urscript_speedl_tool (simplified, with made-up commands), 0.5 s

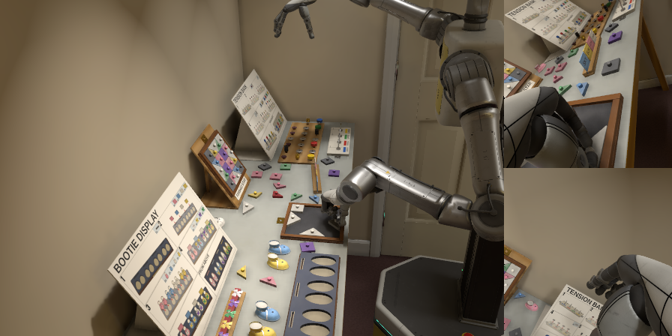R 126 361 1646, -5 100 2, -94 -5 33, 104, tips 9 -10 133, 25 112 135, 7 113 135, -11 113 131. L 216 861 1219, -2 100 5, 42 6 -91, 0, tips 18 -39 122, 19 -62 124, 7 -47 75, -11 -44 67. Camera 880, -3 47 88, 100 6 0

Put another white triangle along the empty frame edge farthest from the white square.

right: speedl(in_tool([0.000, 0.000, 0.000, 0.00, 0.00, 0.00]), a=5)
right: rq_move(0)
right: set_thumb([0.000, 0.000, 0.000])
right: set_index([0.000, 0.000, 0.000])
right: set_middle([0.000, 0.000, 0.000])
right: set_ring([0.000, 0.000, 0.000])
left: speedl(in_tool([-0.001, -0.003, -0.022, 0.00, 0.00, 0.00]), a=5)
left: rq_move(237)
left: set_thumb([-0.003, 0.020, 0.003])
left: set_index([-0.003, -0.023, 0.003])
left: set_middle([0.000, 0.000, 0.000])
left: set_ring([0.000, 0.000, 0.000])
